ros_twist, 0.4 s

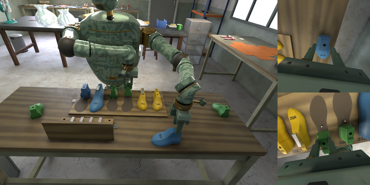R 348 122 98, 0 0 -100, 0 -100 0, 26. L 658 354 91, 0 0 -100, 100 -6 0, 49. Base. Camera 1116 157 590, -82 3 -57, 1 100 5

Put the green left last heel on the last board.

right_twist: {linear: {x: 0.000, y: 0.000, z: -0.023}, angular: {x: 0.00, y: 0.00, z: -0.02}}
right_gripper: {position: 0.016}
left_twist: {linear: {x: 0.000, y: 0.002, z: -0.021}, angular: {x: 0.00, y: 0.00, z: 0.00}}
left_gripper: {position: 0.049}
cmd_vel: {linear: {x: 0.000, y: 0.000}, angular: {z: 0.000}}
